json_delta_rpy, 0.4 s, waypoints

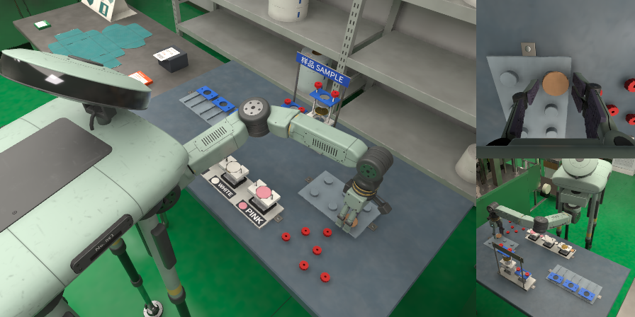R 544 -482 34, 0 0 -100, -98 20 0, 60. Base. Camera -110 -538 899, 55 40 -73, 59 -81 0

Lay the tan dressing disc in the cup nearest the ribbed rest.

{"arm": {"position": {"x": 0.0, "y": 0.1, "z": 0.1}, "rotation": {"roll": -0.1, "pitch": 0.4, "yaw": -0.1}, "grip": 0.37}, "base": {"forward": 0.0, "left": 0.2, "turn_left": 0.0}}
